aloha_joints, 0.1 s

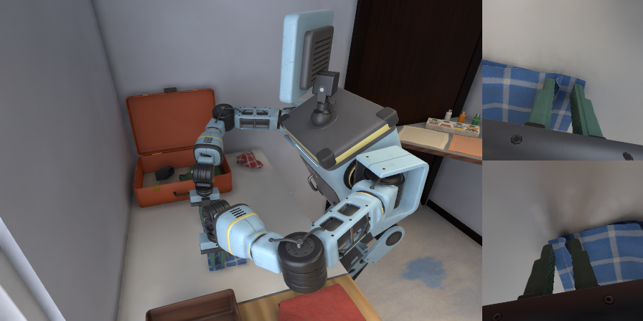R joints 125 26 -112 95 89 -69 -20, 533 -114 27, 7 0 -100, -100 1 -7, 20. L joints 115 30 -98 97 80 -78 -21, 527 124 26, 7 0 -100, 100 0 7, 20. Torso joints 370. Base. Camera 583 745 773, -20 -84 -50, -97 26 -3
[2.002, 0.527, -1.712, 1.701, 1.404, -1.370, -0.372, 0.18, 2.177, 0.450, -1.947, 1.663, 1.549, -1.203, -0.345, 0.18, 0.370, 0.000, 0.000, 0.000]

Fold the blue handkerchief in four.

[2.002, 0.531, -1.712, 1.711, 1.401, -1.371, -0.366, 0.00, 2.176, 0.450, -1.947, 1.664, 1.547, -1.203, -0.343, 0.03, 0.370, 0.000, 0.000, 0.000]
